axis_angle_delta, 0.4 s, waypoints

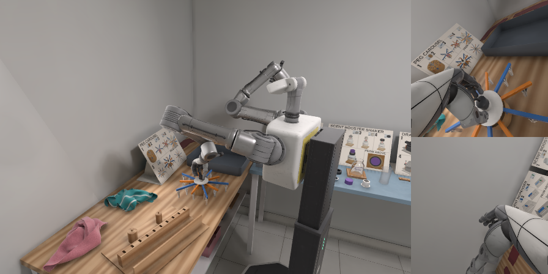R 440 -541 654, 95 -30 8, -24 -88 -42, 104, tips 9 -10 133, 25 112 135, 7 113 135, -11 113 131. L 528 73 117, -1 0 -100, -95 32 0, 41, tips 14 -22 133, 25 -79 135, 6 -79 135, -11 -79 131. Base. Camera -325 1138 893, 57 -74 -36, -79 -61 0

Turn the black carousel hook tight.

right position: 0.1 -0.2 -0.1; thumb: 0.0 0.0 0.0; index: 0.0 0.0 0.0
left position: 0.0 -0.4 -0.1; rotation: 0.01 -0.01 1.00 52.6; gripper: 4.2; thumb: 0.0 0.1 0.1; index: 0.0 0.0 0.0; middle: 0.0 0.0 0.0; ring: 0.0 -0.1 0.0
base: 0.0 0.0 0.0
